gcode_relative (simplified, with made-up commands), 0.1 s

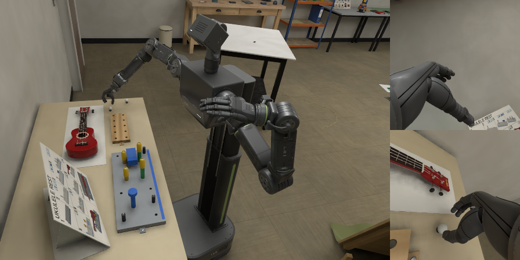R 332 -681 892, -1 0 -100, 63 -78 -1, 39, tips 13 14 105, 20 65 105, 5 65 105, -8 34 55, -18 33 50. L 311 381 1431, 56 -63 -53, -66 4 -75, 81, tips 13 10 103, 18 -89 104, 3 -90 105, -11 -90 102, -24 -88 86. Base. Camera 732 907 1844, -46 -67 -58, -85 51 9

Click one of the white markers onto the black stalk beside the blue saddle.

T1 G91 G1 X-0.7 Y-1.2 Z-3.3 A0.2 B0.1 C-0.3 S38.7
